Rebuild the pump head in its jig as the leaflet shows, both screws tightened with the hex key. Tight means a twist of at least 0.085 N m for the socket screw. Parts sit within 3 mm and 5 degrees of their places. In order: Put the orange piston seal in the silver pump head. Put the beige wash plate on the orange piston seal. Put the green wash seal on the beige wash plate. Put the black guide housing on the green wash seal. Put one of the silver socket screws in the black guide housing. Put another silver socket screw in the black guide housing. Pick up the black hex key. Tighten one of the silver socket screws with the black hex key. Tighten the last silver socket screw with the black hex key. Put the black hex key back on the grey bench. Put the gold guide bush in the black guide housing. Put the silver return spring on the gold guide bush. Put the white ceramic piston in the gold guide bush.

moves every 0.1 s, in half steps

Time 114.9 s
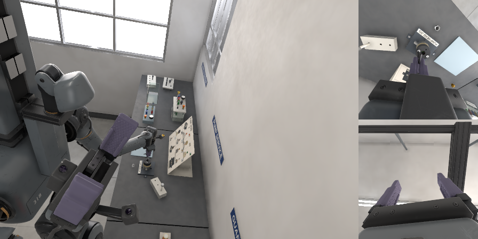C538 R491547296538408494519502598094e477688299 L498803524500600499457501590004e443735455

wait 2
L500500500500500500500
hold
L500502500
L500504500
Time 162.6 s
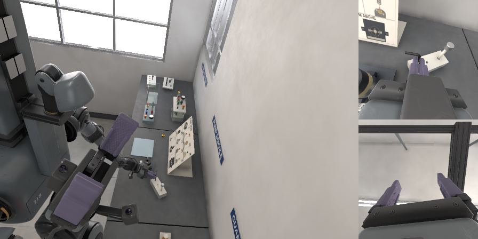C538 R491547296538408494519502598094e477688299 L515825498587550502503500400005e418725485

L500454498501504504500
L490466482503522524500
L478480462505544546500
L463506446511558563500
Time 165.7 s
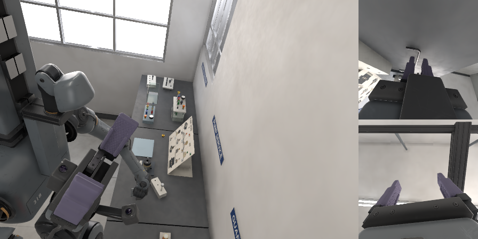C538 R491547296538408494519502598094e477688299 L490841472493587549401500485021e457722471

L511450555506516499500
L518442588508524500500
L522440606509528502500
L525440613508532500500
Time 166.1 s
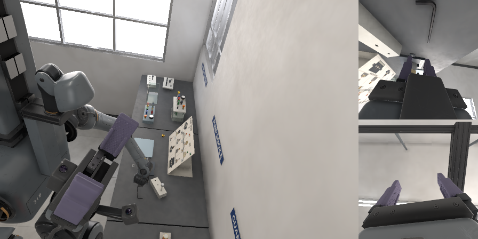C538 R491547296538408494519502598094e477688299 L494828492503583555400500504039e456712486

L526442615508532498500
L524444618510532498500
L526446615510532498500
L526446615510530498500
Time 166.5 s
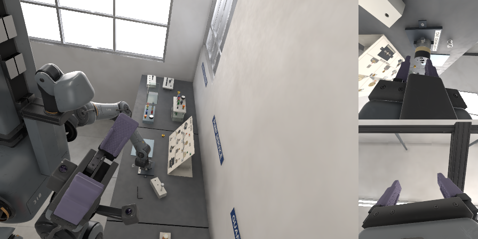C538 R491547296538408494519502598094e477688299 L499816518518579558404500529040e452696501

L526446615507530496500
L528448617507532496500
L526450617509532496500
L526450615509532494500
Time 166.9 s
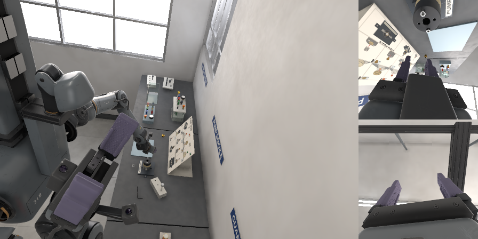C538 R491547296538408494519502598094e477688299 L505804544533575557414500551040e447684509

L526450615507532494500
L527458611507530494500
L525472601507528493500
L515484572505522495500
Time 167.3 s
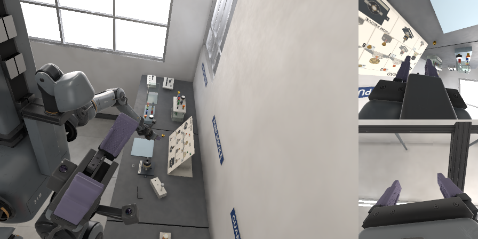C538 R491547296538408494519502598094e477688299 L511796568549570552427500569040e443681511

L506494531
L503500504
hold
hold
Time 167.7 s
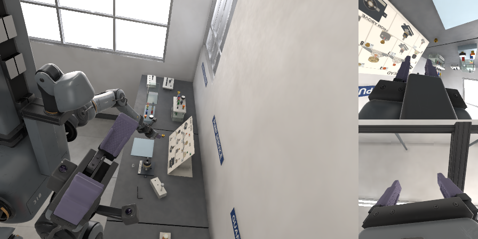C538 R491547296538408494519502598094e477688299 L511795570550570551429500570040e444682510

B503502501
B510508505
B519516511
B529525516
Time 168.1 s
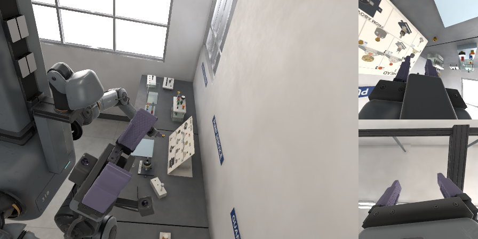C538 R497547301538408495517502598094e483688303 L512796574549570552428500569040e446682514

B537531519
B542536522
B545539524
B546540525
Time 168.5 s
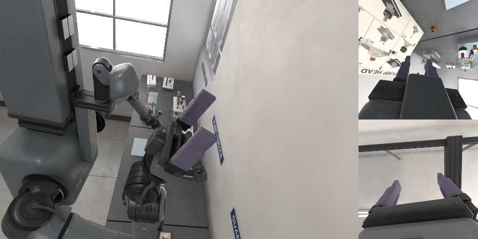C538 R525547323538408498510502600094e507688322 L520796598545569556422500563040e457682529

B545538525
B541535523
B536530519
B528523515
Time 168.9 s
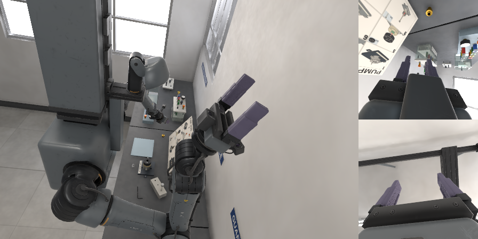C538 R548547344538408500503501600094e531688343 L525795618542569559418500558040e466682546

B519515510
B509507505
hold
hold
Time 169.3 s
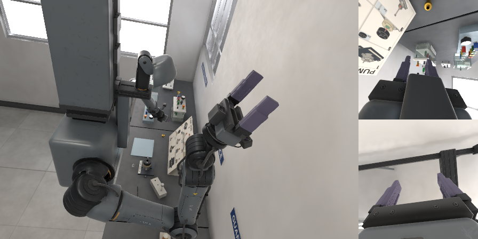C538 R553547348538408501502502600094e538688349 L525796621541570559418500557040e469682551

hold
hold
hold
hold
R500504500 L500504500
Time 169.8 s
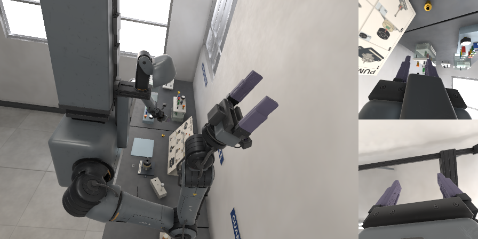C538 R552547348538408501502502600094e538688348 L525796621541570559418500557040e469682551

R500514500e500514500 L500514500e500514500
R500526500e502526500 L500528500e498526500
R500536500e502536500 L500538500e498536502
R500546500e498546500 L500544500e500544500
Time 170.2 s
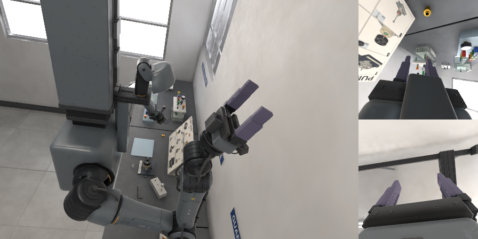C538 R553554348538408501502502600094e538694348 L525803621541570559418500557040e469688551

R500554500e494556501 L500554500e503554495
R500550500e496550501 L500550500e504550497
R500544500e500544500 L502544498e502544500
R500540500e500542500 L500540500e500540500
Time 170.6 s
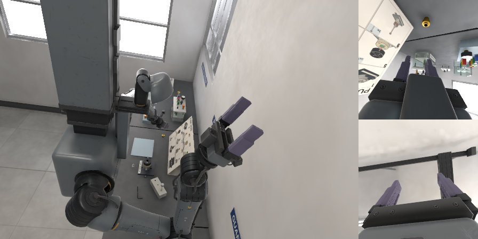C538 R553565348539408501502502600094e537705349 L525814621541569559418500557040e469699550

R500540500e500540500 L498542500e500540500
R500540500e500540500 L500540500e500540500
R500540500e500540500 L502540500e498540500
R500540500e500540500 L500540500e500540500
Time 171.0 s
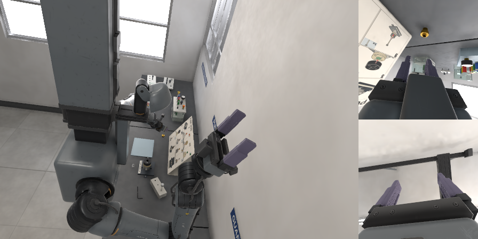C538 R553574348538408501502502600094e537714349 L525823621541570559418500557040e469709550

R500538500e500538500 L500538500e500538500
R500538500e500538500 L500536500e500538500
R500536500e500536500 L498536500e498536500
R500536500e502536500 L500536500e500536500
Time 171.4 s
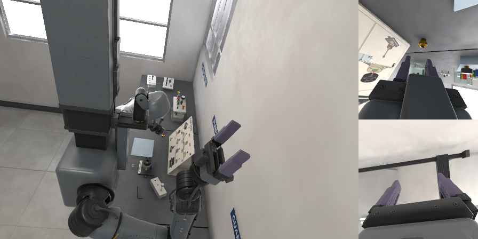C538 R552582348538408501502502600094e537723349 L525831621541570559418500557040e469717550

R500532500e504532499 L502534500e498532502
R500524500e506524501 L500524500e495524505
R500512500e504512501 L498512500e495512505
hold
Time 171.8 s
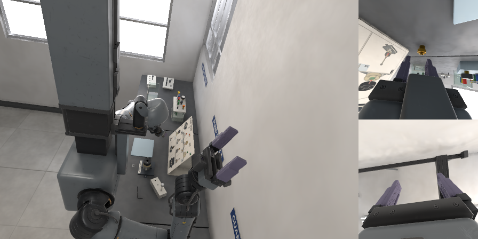C538 R552587348538408501502502600094e538728349 L525835621541569559418500557040e468722551

hold
hold
hold
L500502500
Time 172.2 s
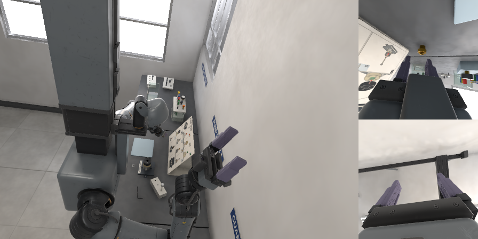C538 R553587348538408501502502600094e538728349 L525835621541570559418500557040e469722551

L495510503
L489518504
L490530502
L498538500
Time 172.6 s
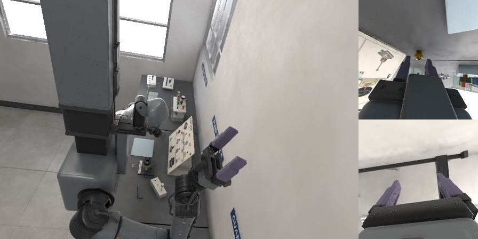C538 R553587348539408501502502600094e538728349 L523841622541570559418500557040e470726549

L500530498
L500516500
L498506502
hold
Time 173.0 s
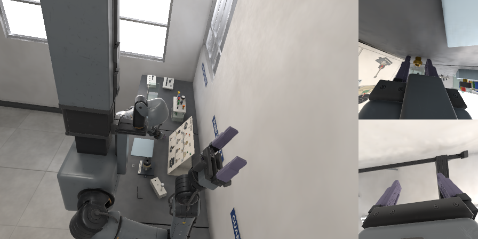C538 R553587348538408501502502600094e538728349 L523844622541570559418500557040e471732547

hold
L500500500500500500460
hold
hold
hold
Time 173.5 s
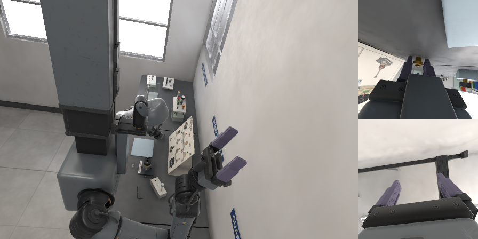C538 R553587348538408501502502600094e538728349 L523844622541570559418500557023e471731547

hold
hold
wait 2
L500486500
L497474496
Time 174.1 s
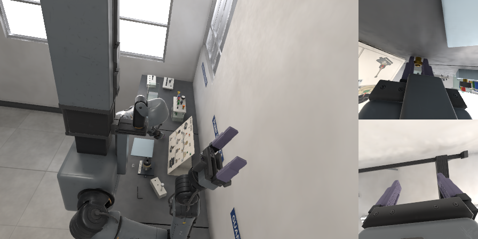C538 R553587348538408501502502600094e538728349 L523843621541570559418500557023e471730548

L477466476
L455468450
L437478431
L428488419
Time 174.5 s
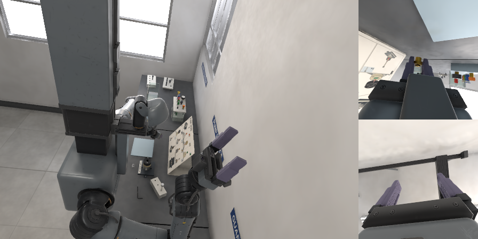C538 R553587348539408501502502600094e538728349 L515836612540570559418500557023e463717553

L425496415
L426504417
L432514426
L445524440
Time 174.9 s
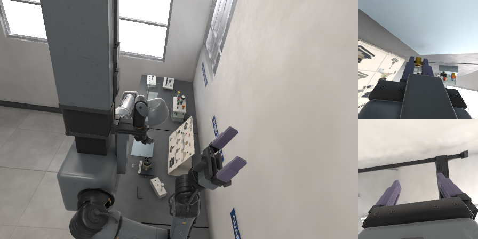C538 R553587348539408501502502600094e538728349 L500836596541570559418500557023e458711554

L468526466
L491522487
L500516500
L500512502
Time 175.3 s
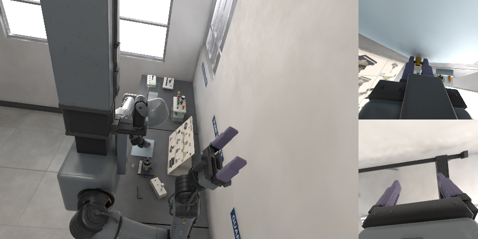C538 R553587348538408501502502600094e538728349 L495842589541569559418500557023e459716553

hold
L500504500
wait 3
L500504500498500500517
hold
hold
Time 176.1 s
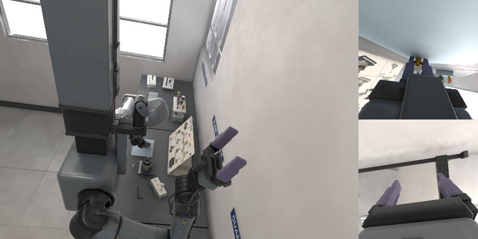C538 R553587348538408501502502600094e538728349 L495842589541569559418500557023e459716553

hold
hold
hold
L500498500
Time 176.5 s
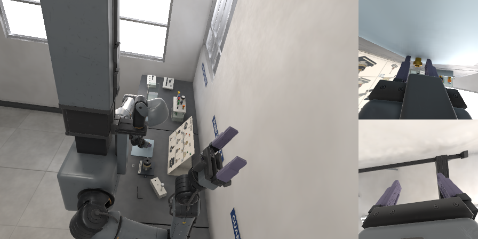C538 R553587348538408501502502600094e538728349 L495842589541570559418500557040e459716553

L500480500
L500462502496500503500
L501470504477498517500
L502488502453494530500
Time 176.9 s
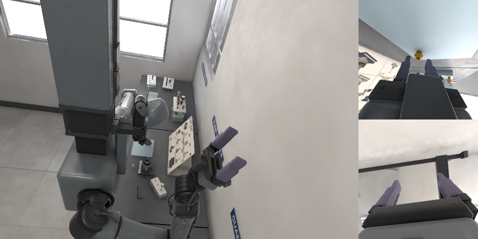C538 R553587348539408501502502600094e538728349 L495837589534580550417500556040e457707555

L502496502439492539500
L498498502430490545500
L496498501437490541500
L499498496451490530500
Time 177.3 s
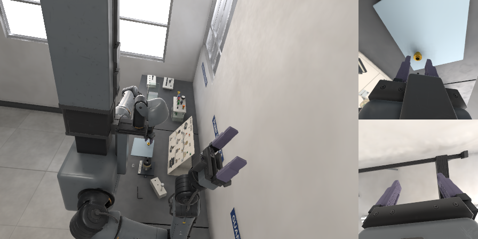C538 R553587348538408501502502600094e538728349 L494836590505599509413500550040e459703555

L501500494471494516500
L502500498489498506500
hold
hold
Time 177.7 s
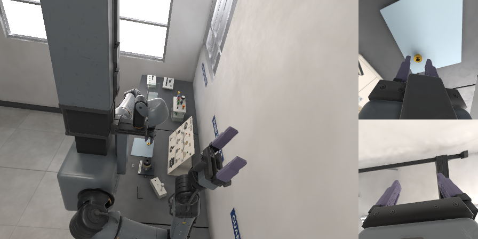C538 R553587348538408501502502600094e538728349 L495836590500600500413500548040e462707555

hold
hold
L500518500
L500532500
L500528498
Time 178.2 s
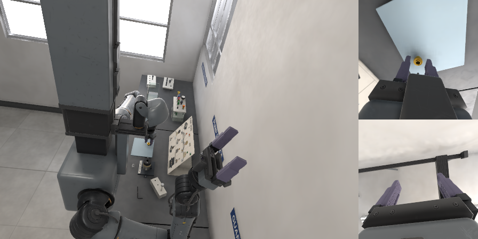C538 R553587348539408501502502600094e538728349 L495841589500600500413500549040e463711554

L500514500
L500506502
hold
hold
L500500500500500500460
